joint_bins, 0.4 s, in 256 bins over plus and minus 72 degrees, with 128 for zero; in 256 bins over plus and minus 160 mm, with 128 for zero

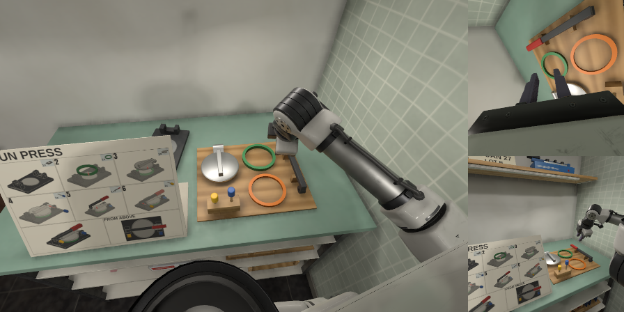R joints 108 85 -73 133 71 -88 -40, 590 -301 197, 45 -29 -84, -75 38 -54, 30. Torso joints 619. Base. Camera 243 -27 608, 62 -23 -75, -35 -94 0

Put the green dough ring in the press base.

124 133 114 123 119 138 76 69 128 128 128 128
